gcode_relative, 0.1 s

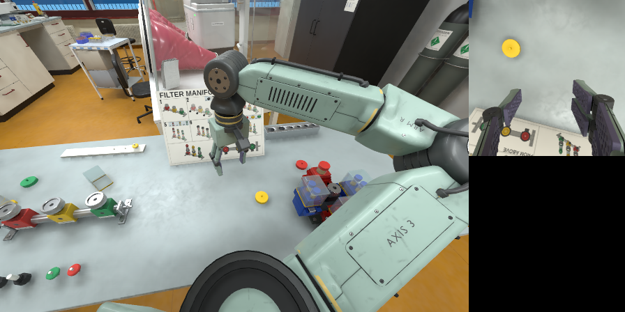R 552 92 185, -1 -1 -100, -60 80 0, 67. Base. Head 11 46. Camera 235 16 548, 68 14 -72, 20 -98 0

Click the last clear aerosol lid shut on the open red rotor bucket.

G91 G1 X-1.8 Y24.2 Z-2.2 A-0.1 B0.0 C1.3 S67.3
